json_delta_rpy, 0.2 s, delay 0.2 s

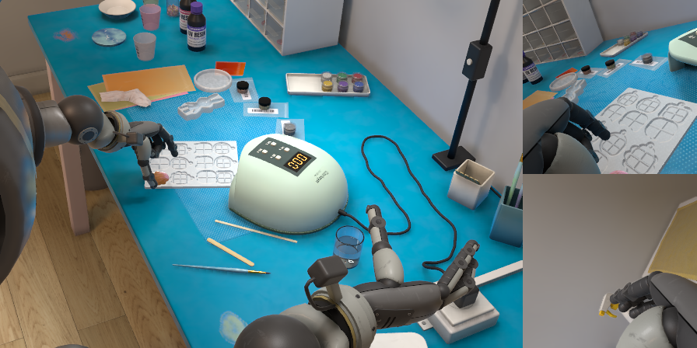R 532 -77 340, 51 85 13, 85 -48 -24, 81, tips 13 -10 103, 18 89 104, 3 90 105, -11 90 102, -24 88 86. L 363 443 32, 36 -14 -92, -59 -80 -11, 46, tips 13 1 104, 13 -79 106, 5 -36 63, -8 -34 55, -18 -33 50. Camera 222 -511 824, 24 73 -64, 96 -27 6

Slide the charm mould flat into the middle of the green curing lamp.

{"left": {"position": {"x": -0.2, "y": 0.2, "z": -4.6}}}
